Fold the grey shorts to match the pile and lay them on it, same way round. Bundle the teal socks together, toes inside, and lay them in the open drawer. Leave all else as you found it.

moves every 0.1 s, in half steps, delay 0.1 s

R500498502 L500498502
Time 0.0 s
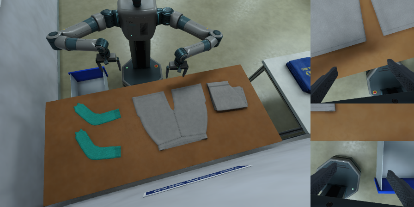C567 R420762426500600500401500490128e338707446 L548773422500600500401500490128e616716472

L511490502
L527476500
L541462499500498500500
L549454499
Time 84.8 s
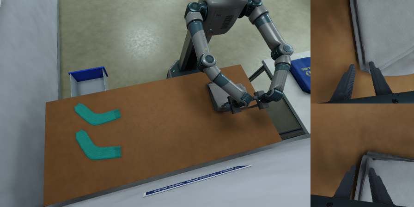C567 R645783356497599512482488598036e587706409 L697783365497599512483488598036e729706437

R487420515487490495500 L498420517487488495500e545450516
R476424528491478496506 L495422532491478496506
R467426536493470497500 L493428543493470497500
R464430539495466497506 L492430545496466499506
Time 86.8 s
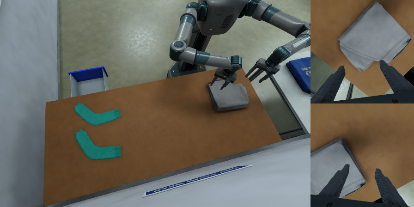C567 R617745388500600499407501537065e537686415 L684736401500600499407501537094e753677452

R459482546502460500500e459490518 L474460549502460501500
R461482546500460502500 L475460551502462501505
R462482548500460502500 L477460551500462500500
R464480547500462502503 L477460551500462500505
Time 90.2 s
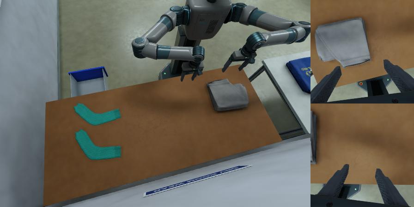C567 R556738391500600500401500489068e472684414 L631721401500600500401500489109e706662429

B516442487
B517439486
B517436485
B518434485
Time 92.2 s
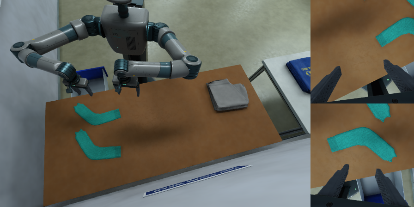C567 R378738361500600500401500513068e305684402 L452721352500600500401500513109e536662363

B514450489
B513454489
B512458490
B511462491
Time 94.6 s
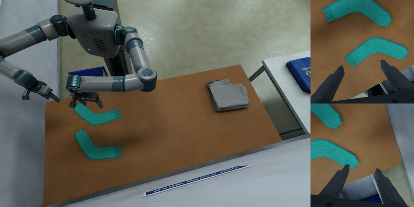C567 R336746351501600500405501530065e266688398 L410732335499600500401499515094e495672351

R532546454498518499500 L536564432500492502500
R533550449498520499500 L539568427499492502494
R535552447498522499500 L540570423499492502500e518546498
R535554447498522499496 L541574421499490502495e512542497
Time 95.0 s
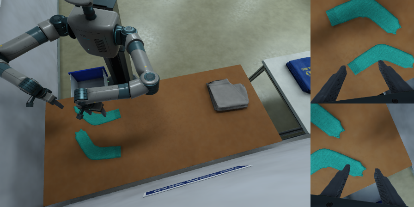C567 R342756342502600499409502542062e272693392 L417745321497600501400497509082e498680351

R536556444498522499500 L541576421499490502500
R536558444497522497500 L543576420499490502494
R538556444497522497500 L543576418499490502500
R536556444497522497497 L543576418498490500494
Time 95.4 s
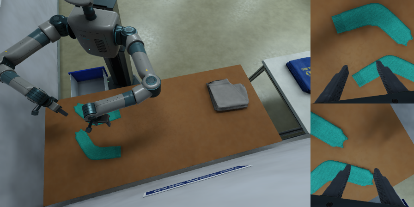C567 R347764333503600498415503552058e279699386 L423756309496600501400496505071e500687350

R535554447498522499500 L541576421498492500500
R533552449498522499500 L540572425496492501496
R532550452496522499500 L537568428497492503500
R530546452496520499497e547522473 L534564433497492503495
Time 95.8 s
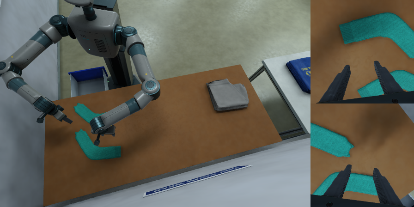C567 R353774324503600497422504563055e287704381 L430769296495600501400495499061e499695349

R529544456498518499500 L531558438499492502500
R527540457498516499500 L529554440499494502497
R524538462498516499500 L526550445498494500500e465530490
R523536466497514497500 L525548449498494500497e463530490
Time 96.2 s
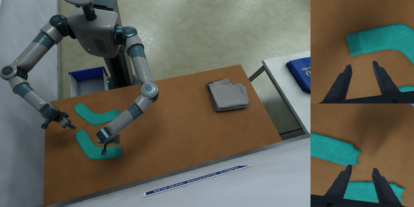C567 R358782315504600496430505571052e294708377 L436780283494600500400494495053e495701348

R521532468498514499500 L524544453498494500500e460528489
R520528471498512499497 L521540458
R514520480 L516528472498496500500
hold
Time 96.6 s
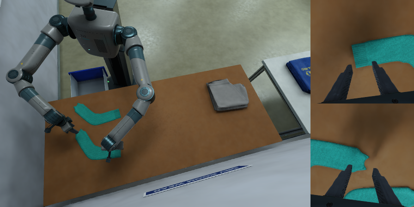C567 R362787310504600495435506576049e300711374 L439787276493600500401493492050e490706347

hold
hold
L499496502
hold
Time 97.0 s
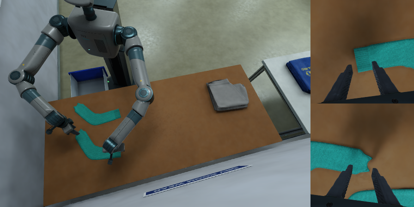C567 R362788310504600495436507576049e300711374 L440788275493600500401493491050e490706347

hold
hold
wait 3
R496498501 L499496502
hold
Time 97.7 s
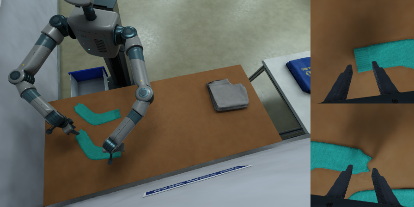C567 R362788309504600495436507576049e300711374 L440788275493600500401493491050e490706347

hold
hold
hold
R499514504 L501514504
R499532504 L503532505
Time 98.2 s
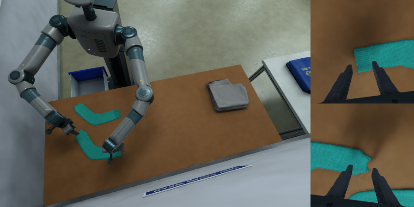C567 R362789310504600495436507576049e300711374 L440789275493600500401493491050e490706347

R499546504 L503546505
R500550502 L501550504
R500548502 L500548502
R501544504 L499542502
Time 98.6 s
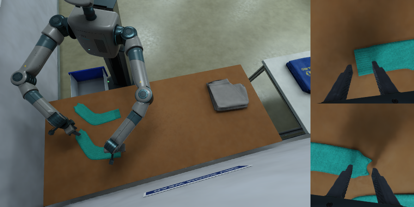C567 R362797310504600495436507576049e301716375 L440797275493600500401493491050e489711347

R500532502 L499534504
R501526504 L499524504
R499516502 L499516504
R499510502 L499510502
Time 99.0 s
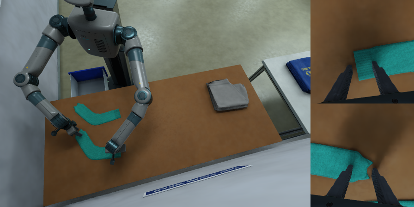C567 R362802310504600495436507576049e302719375 L440802275493600500401493491050e488714347

hold
hold
hold
R499500502 L500498502
R499502502500502500496 L500500502500500500495
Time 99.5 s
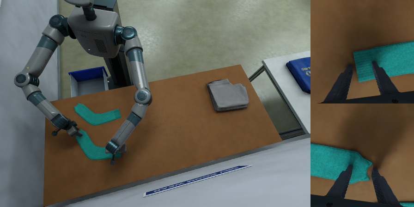C567 R362803310504600495436507576049e302719375 L440803275493600500401493491050e487715347

R500502502 L499500502
R502502500500500500494 L497500503500500500496
R502502500 L495500503
R503502497500500500496 L495500503500500500496
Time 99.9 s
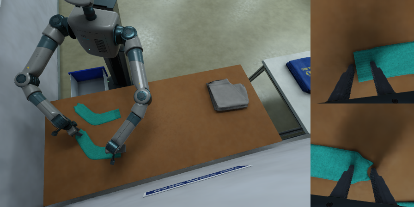C567 R362803309504600495436506576038e302720375 L440803275493600500401493491038e487715347

L495500503
R503500497498500499495 L494498501500500500496
R503500497 L492498502
R503500497498500499496 L492498502498500500495
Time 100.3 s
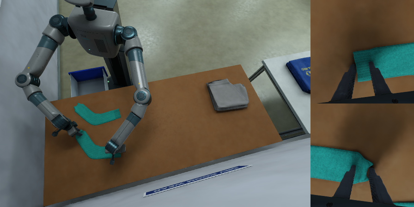C567 R362803309504600495436507577030e303720375 L439803275493600500401493491029e486715347

R503500497
R503500497500500500495 L497498503500500500497
R503500497 L497498503
R504500499500500500496 L494498501500500500496
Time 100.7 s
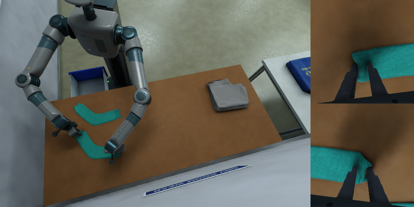C567 R363803308504600495436507577025e304720374 L438803275493600499401493491026e486715347

R504500499 L494498501
R502500500500500500496 L494498501500500500496
R504500499 L495498503
R502500500500500500496 L495498503500500500495
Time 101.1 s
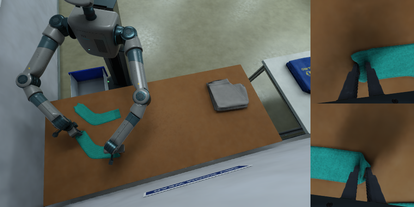C567 R364803308504600495436507577017e305720374 L438803275493600500401493491018e485715347

R501500498 L495498503
R501500498500500500493 L494498501500500500493
R505500495500500500493 L490498502500500500493
R507502494 L488500501
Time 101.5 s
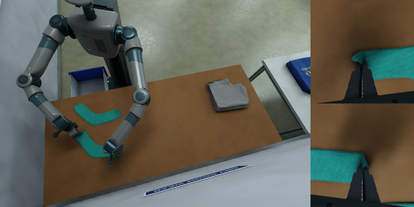C567 R364803307504600495436507577004e306720373 L437803275493600500401493491004e484715347

hold
hold
hold
hold
R499488502 L499486504e493490497
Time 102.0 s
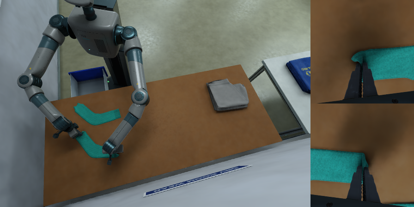C567 R365803306504600495436507577004e307720373 L436803275493600500401493491004e483715346

R499472504 L497472507
R496452509500498498500 L497452513
R493436514 L495436522500498500500
R487422522500496500500 L492420535500496500500
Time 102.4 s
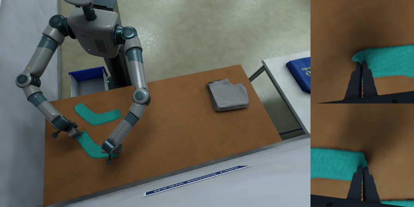C567 R364797307505600495436507576004e304716373 L435797276493600499401493491004e486711347

R484412528500494500500 L488410546500494500500
R480408537500492500500 L483408559500490500500e541446507
R473410545500490500500 L479408570500490500500
R469416552500488500500 L476414583500488500500
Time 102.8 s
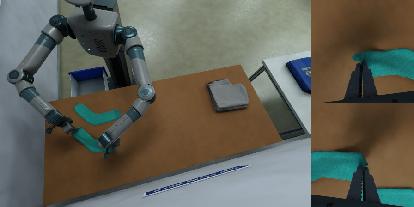C567 R361783312505600494432507573004e297708375 L433783285493600498401493486004e495702348

R466426557500486500500 L474426592502486500500
R464440559502486500500 L473440597502486500500
R464454559502486500500 L471454597502486501500
R464470559502486500500 L473470597502486501500e525480511
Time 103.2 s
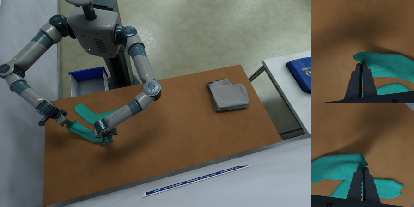C567 R355771323506600495426508567004e287702380 L428771302493600497403493478004e502696351

R466482557502486500500 L474482594502486501500
R469492554502486500500 L476492590502488500500
R472502549500488502500 L478502581502488500500
R475508545500490502500 L481508570502490500500
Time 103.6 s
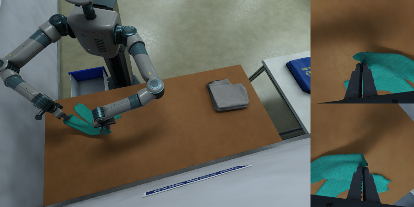C567 R350770330506600495422508562004e279701386 L424770314493600497404493472004e505693352

R480510537500492500500 L485512559502492500500
R487508525 L489508540
R493504514502498500500 L495504522
hold
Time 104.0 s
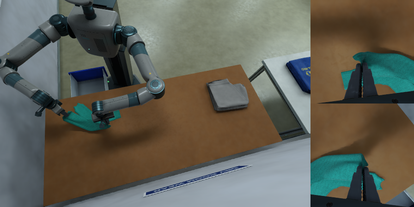C567 R348772335506600495420508559004e275702389 L422771322494600497405493468004e506694352

hold
hold
hold
hold
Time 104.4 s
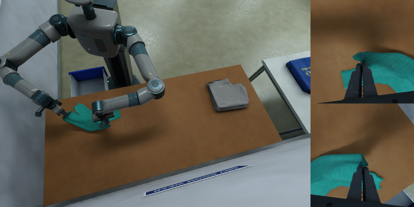C567 R347772335506600496420507559004e275702389 L422772322494600498405493468004e506694352

R500498502
hold
hold
R503500512 L503502512
R503504524 L503506522
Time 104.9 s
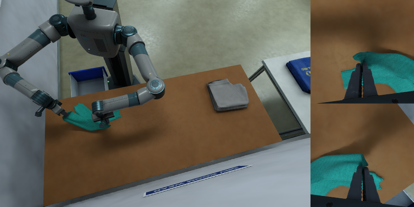C567 R348772335506600496420507559004e275702389 L422772322494600498405493468004e506694352

R507510537498498499500 L507512537499498502500
R507518548497500495500 L509516547499498506500e525512513
R509526555494500493500 L509524557498500509500e535516517
R510534559494500493500 L510532559498500509500e535520517
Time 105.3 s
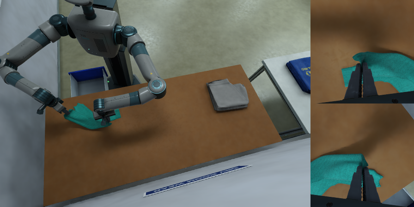C567 R349775342508600494420510559004e272705392 L423775329491600497406491468004e510696355

R512542561496500493500 L510542561498500509500
R510552559496500493500 L512552559498500509500
R511558555496500493500 L509560555498500509500
R508564554496500493500 L508564552498500509500
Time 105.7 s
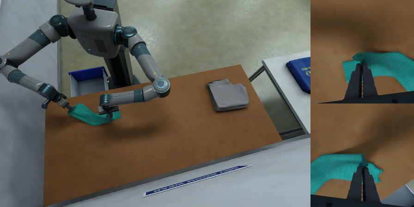C567 R350783351512599491420514559004e268711397 L425783339486599495406486468004e516701358

R509564547496500493500 L506562546498500509500
R507562539494500493500e487538525 L507560539498500509500
R505556532494500493500 L506556534498500509500
R504550528494498493500 L504550528497500507500
